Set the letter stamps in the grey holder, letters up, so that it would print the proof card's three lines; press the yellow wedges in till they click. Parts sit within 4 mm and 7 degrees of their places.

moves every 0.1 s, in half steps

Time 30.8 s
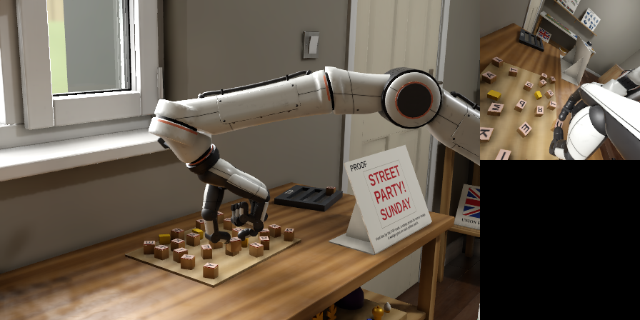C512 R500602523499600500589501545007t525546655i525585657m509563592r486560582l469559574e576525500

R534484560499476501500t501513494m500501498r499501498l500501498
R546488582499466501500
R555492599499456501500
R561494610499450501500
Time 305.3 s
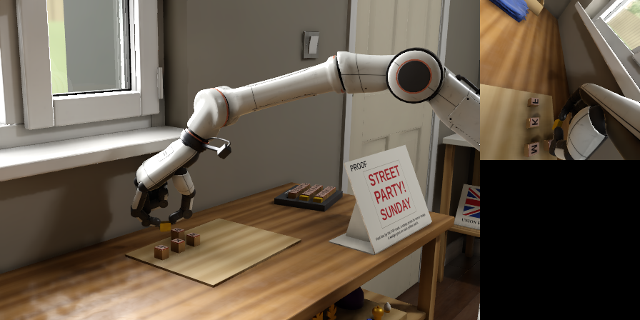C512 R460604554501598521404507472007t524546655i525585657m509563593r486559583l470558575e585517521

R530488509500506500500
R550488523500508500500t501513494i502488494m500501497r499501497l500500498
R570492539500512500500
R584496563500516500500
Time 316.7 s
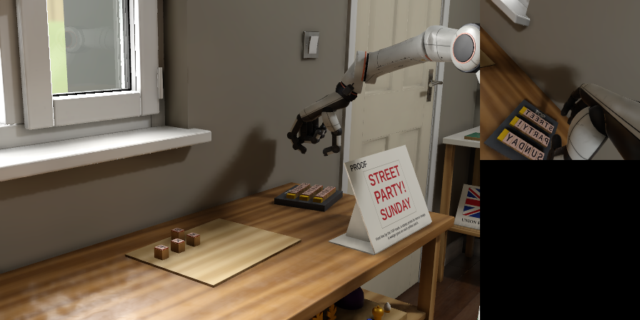C512 R557584658500600500411500546030t523530657i523602658m509562605r486557594l470556585e629505553

hold
hold
hold
hold
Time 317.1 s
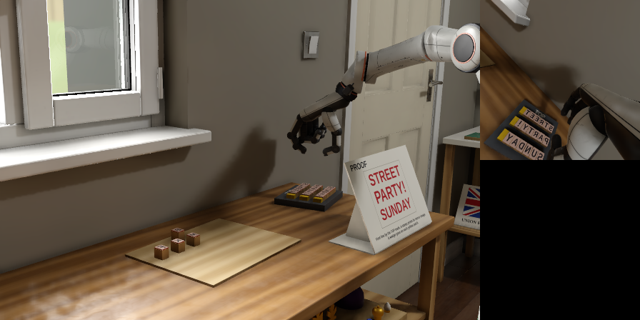C512 R557584658500600500411500546030t523530657i523602658m509562605r486557594l470556585e629505553

done
